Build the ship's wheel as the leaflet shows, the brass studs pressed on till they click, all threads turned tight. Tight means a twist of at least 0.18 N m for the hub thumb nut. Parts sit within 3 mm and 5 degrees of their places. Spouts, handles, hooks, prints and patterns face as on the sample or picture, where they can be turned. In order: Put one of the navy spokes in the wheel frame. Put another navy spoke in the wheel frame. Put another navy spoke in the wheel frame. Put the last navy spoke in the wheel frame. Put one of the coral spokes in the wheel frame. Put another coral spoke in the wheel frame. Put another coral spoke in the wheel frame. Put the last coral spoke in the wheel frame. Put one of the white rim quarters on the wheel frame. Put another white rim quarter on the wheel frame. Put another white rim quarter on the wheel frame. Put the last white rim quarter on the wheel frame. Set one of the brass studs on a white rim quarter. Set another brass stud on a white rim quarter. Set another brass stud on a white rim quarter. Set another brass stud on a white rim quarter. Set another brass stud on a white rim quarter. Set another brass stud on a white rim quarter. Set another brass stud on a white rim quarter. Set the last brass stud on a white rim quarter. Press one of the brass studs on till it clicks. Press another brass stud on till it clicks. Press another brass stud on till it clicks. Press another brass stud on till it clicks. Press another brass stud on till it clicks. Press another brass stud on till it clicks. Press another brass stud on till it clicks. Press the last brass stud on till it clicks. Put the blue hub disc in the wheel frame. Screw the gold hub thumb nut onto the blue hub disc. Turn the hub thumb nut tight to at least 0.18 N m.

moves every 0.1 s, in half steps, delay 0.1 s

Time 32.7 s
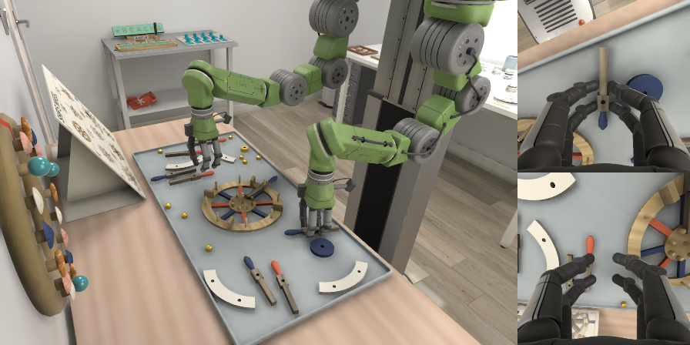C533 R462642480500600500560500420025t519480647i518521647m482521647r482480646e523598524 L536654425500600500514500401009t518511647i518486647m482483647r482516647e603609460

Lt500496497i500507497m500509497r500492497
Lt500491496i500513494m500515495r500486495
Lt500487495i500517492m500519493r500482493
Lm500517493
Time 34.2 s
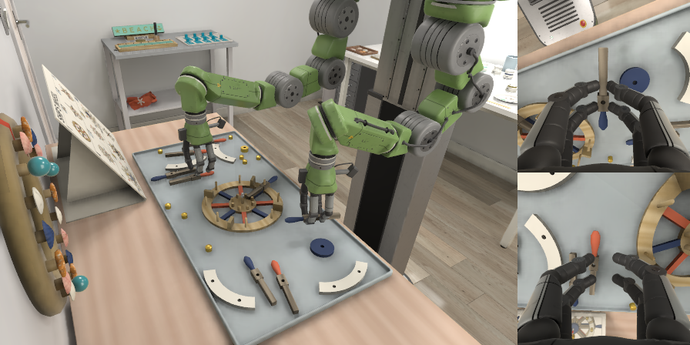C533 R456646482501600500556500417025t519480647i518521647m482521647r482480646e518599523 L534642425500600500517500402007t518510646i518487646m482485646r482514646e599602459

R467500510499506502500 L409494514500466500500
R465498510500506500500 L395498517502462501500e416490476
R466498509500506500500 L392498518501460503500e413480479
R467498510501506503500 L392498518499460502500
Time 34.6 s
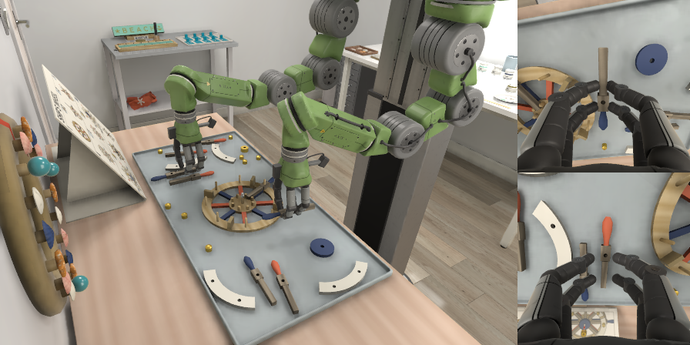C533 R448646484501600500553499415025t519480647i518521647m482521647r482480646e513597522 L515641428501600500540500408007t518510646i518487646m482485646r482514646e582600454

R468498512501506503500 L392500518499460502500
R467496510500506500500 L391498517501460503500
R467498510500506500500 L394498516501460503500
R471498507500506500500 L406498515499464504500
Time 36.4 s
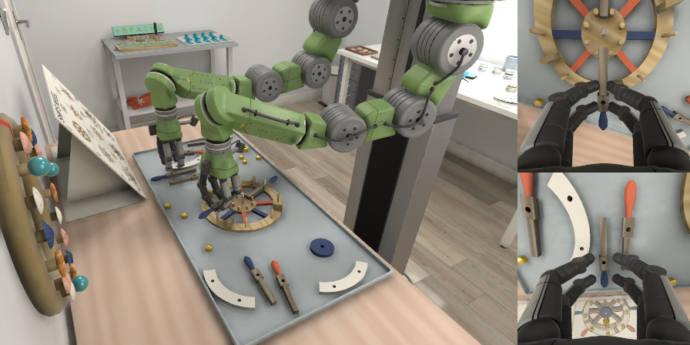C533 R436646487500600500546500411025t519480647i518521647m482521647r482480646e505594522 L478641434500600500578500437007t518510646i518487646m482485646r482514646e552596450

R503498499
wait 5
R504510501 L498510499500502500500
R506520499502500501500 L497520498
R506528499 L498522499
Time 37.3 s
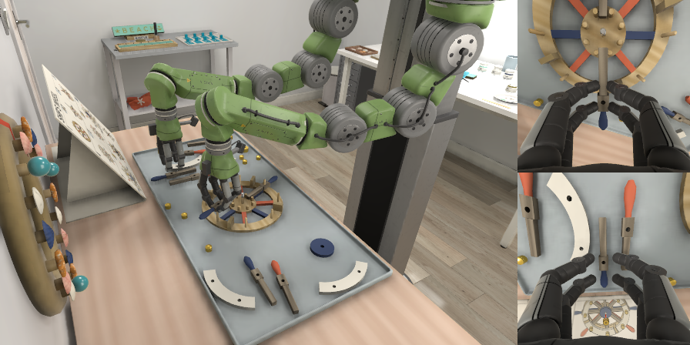C533 R437647487500600500546500411025t519480647i518521647m482521647r482480646e505595522 L477643434500600500577500437007t518510646i518487646m482485646r482514646e551597450

R503530499 L503518499
R502524501 L503520499
R503516499 L504524501
R503510499 L503524499
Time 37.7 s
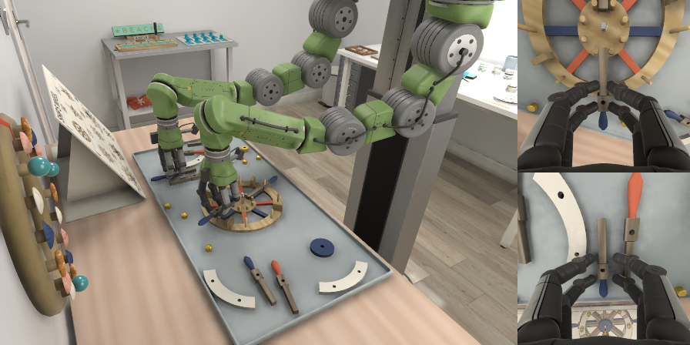C533 R437653487500600500546500411025t519480647i518521647m482521647r482480646e506597522 L477648433500600500578500437007t518510646i518487646m482485646r482514646e551599450

R504506498 L502524501
R504502498 L503516499
L503508499
hold
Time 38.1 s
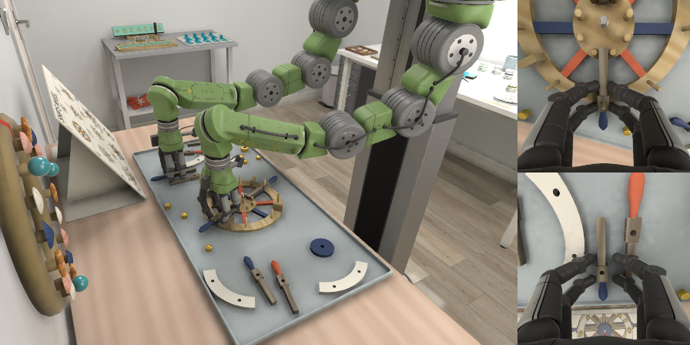C533 R437654486500600500546500411024t519480647i518520647m482520647r482480646e506598521 L477652433500600500577500437007t518510646i518487646m482485646r482514646e552601450

hold
hold
Rt500505500i500495500m500495500r500504500 Lt500495498i500509497m500509497r500492497
L502496501t500499500i500501500m500501500r500499500
Rt500505500i500495500m500495500 L502494501t500501500i500499500m500499500r500501500
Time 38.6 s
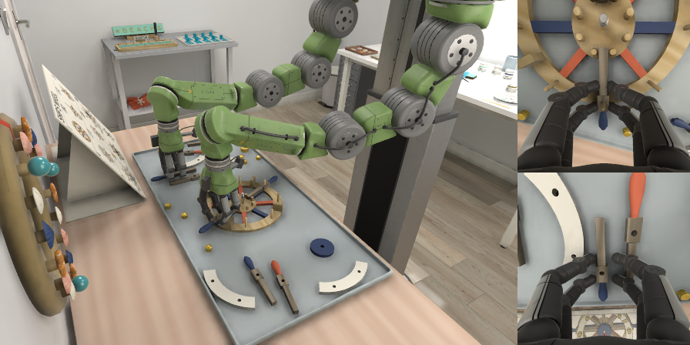C533 R437654486500600500546500411018t519483647i518517647m482517647r482482646e506598521 L477652433500600500578500437008t518511647i518487647m482485647r482515647e552601450

Rt500505500i500495500m500495500r500504500 L503490499t500501500i500498500m500498500r500501500
Rt500505500i500495500m500495500r500504500 L504474501t500502499i500498499m500498499r500502499
Rt500505500i500495500m500499500r500499500 L504460501t500503500i500498500m500498500r500502500
Rt500501500i500499500m500497499r500501500 L502456501t500508500i500495500m500494500r500506500
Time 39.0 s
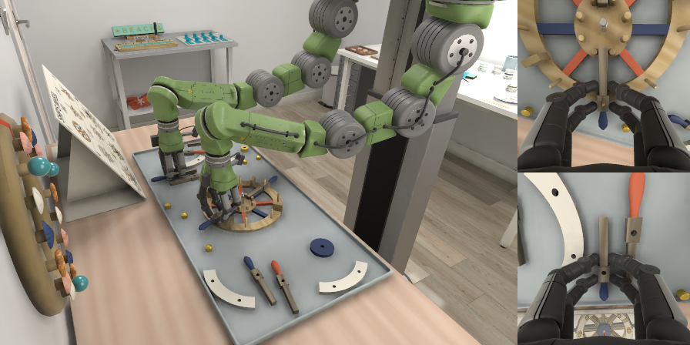C533 R437654486500600500546500411009t519488647i518513647m482515647r482484647e506598521 L477647433500600500578500437013t518513646i518484647m482482646r482517646e552599450

Rt500505497i500493496m500491496r500508497 L502464501m500496500r500505500
Rt500509496i500486494m500485494r500515495 L502472501m500498500r500502500
Rt500512494i500483492m500482492r500518492 L503482499m500501500
Ri500484493m500483493r500517493
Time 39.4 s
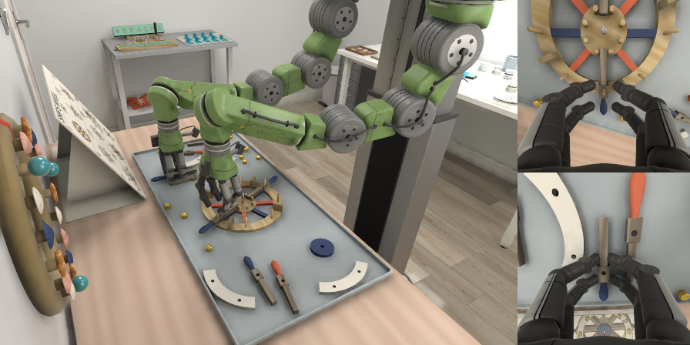C533 R437654486500600500546500411007t519489646i518512646m482514646r482485646e506598521 L477642433500600500577500437024t518520647i518480647m482479646r482520646e551596450

Rt500511495
hold
hold
R503484499 L508498491500494500500
R503466499500502500500 L515498477500484500500
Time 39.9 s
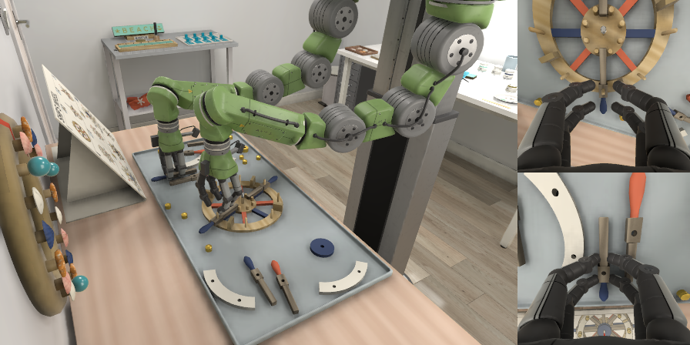C533 R437654486500600500546500411007t519489646i518512646m482514646r482485646e506597521 L477641433500600500578500438024t518520647i518480647m482480646r482520646e551596450

R509448497500506500500 L529498449500466500500
R520440492500514500500 L541500424500450500500
R544450476500536500500 L547498411502442501500e521506461
R566470462500558500500 L552500407500438500500e523504462
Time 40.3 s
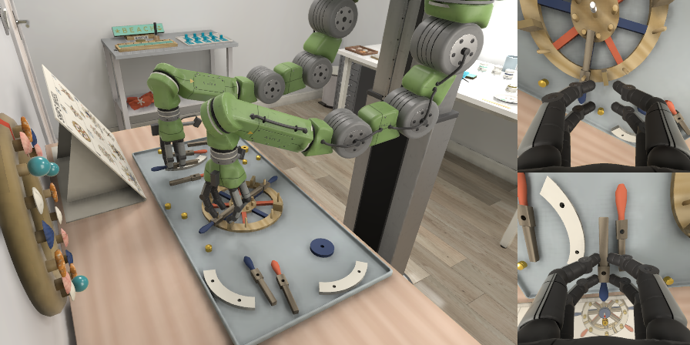C533 R441643484499600500534500406007t519489646i518512646m482514646r482485646e508595521 L484641419500600500594500466024t518520647i518480647m482480646r482520646e555598444

R583486454501572498500 L552498407500438500500e521504461
R590496451501578498500 L551500409500438500500e520504463
R589498448500580500500e524514489 L549498408498438499500e515504459
R587500452500580500500e521502490 L548500409498440499500e512504460
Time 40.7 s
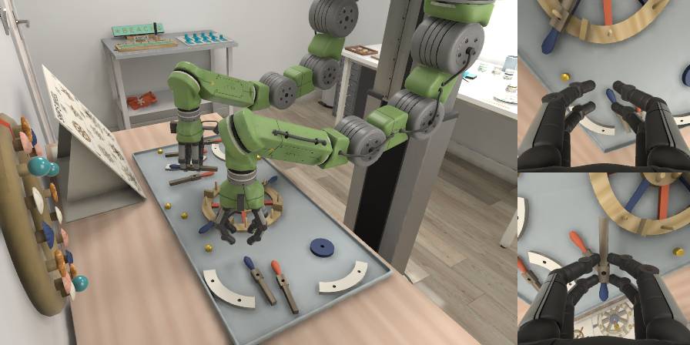C533 R458641473499600501481501402007t519489646i518512646m482514646r482485646e518599518 L495642399500600501599500510024t518520647i518480647m482480646r482520646e560599436

R578500458498570499500 L543506420498446499500
R565500466498558499500 L535514437498456499500
R543500478498538499500 L522518459500472500500
R521500490500520500500 L512516479499484502500
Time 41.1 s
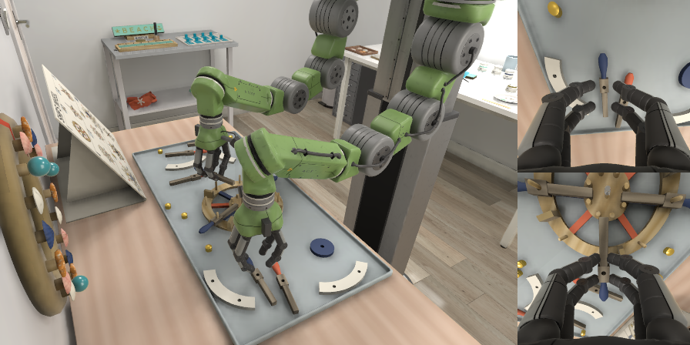C533 R472641466500600500442500418007t519489646i518512646m482514646r482485646e525602517 L502644385500600501591499541024t518520647i518480647m482480646r482520646e562600429

R508500498
hold
R501498503498500499500
hold
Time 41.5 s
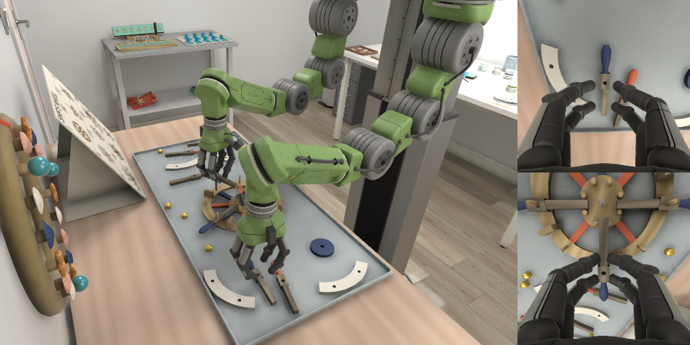C533 R473642465500600500440500420007t519489646i518512646m482514646r482485646e526602517 L502646384500600500590500544024t518520647i518480647m482480646r482520646e562602429

hold
hold
hold
hold
R501498503 L501498503
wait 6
R501510506 L503510502
R503520507 L504522501
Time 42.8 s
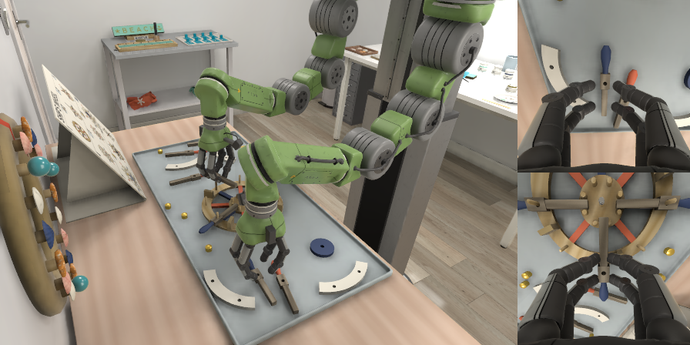C533 R472642465500600500440500420007t519489646i518512646m482514646r482485646e526603517 L502646384500600500590500544024t518520647i518480647m482480646r482520646e562602429

R503524507 L504530501
R502520504500498500500 L503528499
R502520501e500504500 L502526501498500499500
R502522501 L501518503
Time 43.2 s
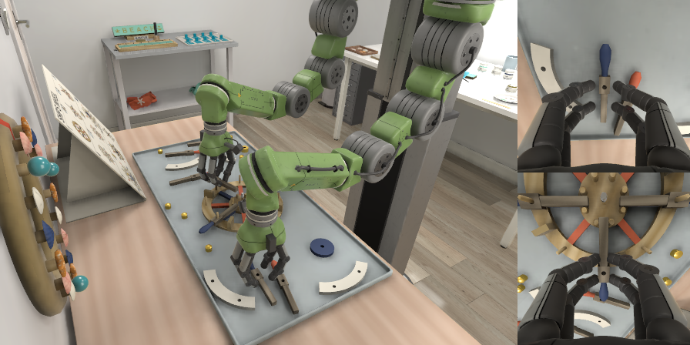C533 R473646466500600500440500420007t519489646i518512646m482514646r482485646e526605518 L502652384500600500590500544024t518520647i518480647m482480646r482520646e563605430

R502524501 L501510503
R501524503 L503506502
R501516503
R502508501
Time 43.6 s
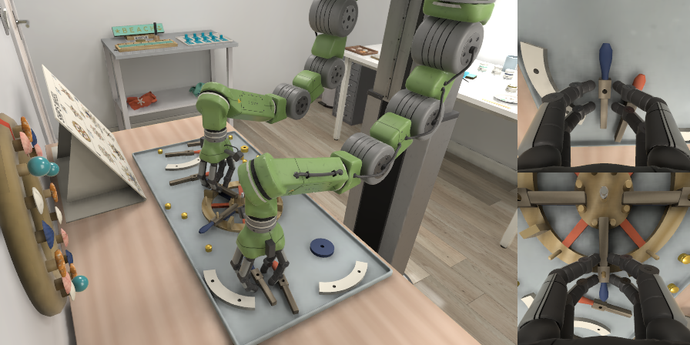C533 R473652466500600500440500420007t519489646i518512646m482514646r482485646e527607518 L502654384500600500590500544024t518520647i518480647m482480646r482520646e563605430

R502502501
hold
hold
Rt500505498i500492497m500491497r500509497 Lt500495500i500505500m500505500r500496500
R501498503t500499500i500499500m500499500r500501500 L502500501
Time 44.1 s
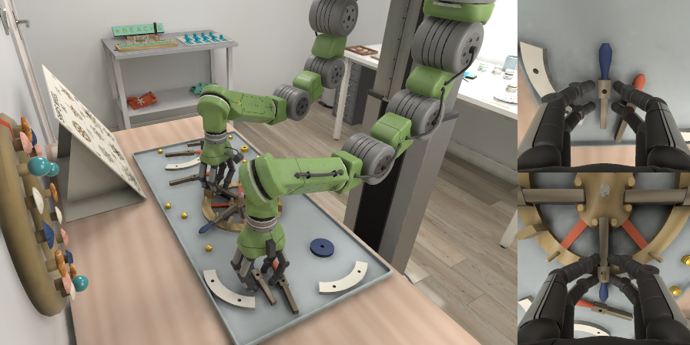C533 R473652466500600500440500420007t519489646i518512646m482514646r482485646e527608518 L502654384500600500590500544024t518520647i518479647m482480646r482520646e563605430

R501496503i500501500m500501500r500499500 Lt500495500i500506500r500495500
R502490501t500499500i500502500m500502500r500499500 Lt500495500i500506499m500505500r500495500
R502474501t500498500i500502500m500502500r500498500 Lt500495500i500507499m500505500r500495500
R502460501t500497500i500502500m500502500r500498500 Lt500499500i500504499r500495500
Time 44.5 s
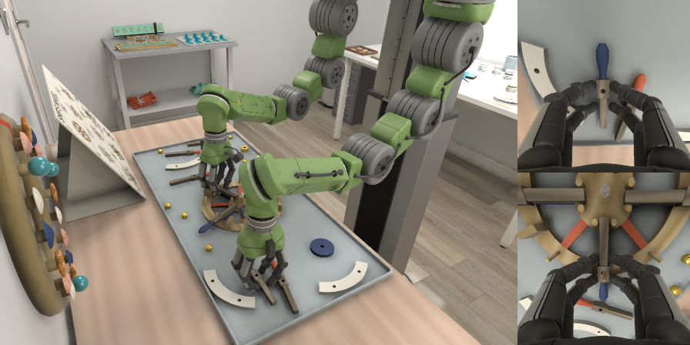C533 R473651466500600500440500420011t519487646i518514647m482516647r482483647e527606518 L502654384500600500590500544016t518514647i518482647m482486647r482514646e563605430

R502456501t500493500i500505500m500505500r500495500 L503500502i500502499m500505500r500495500
R502462501i500505500m500504500r500496500 Lt500496499i500506498m500504499r500497499
R502472501r500499500 Lt500491497i500512496m500510496r500491496
R502484501 Lt500487495i500518493m500516492r500486493
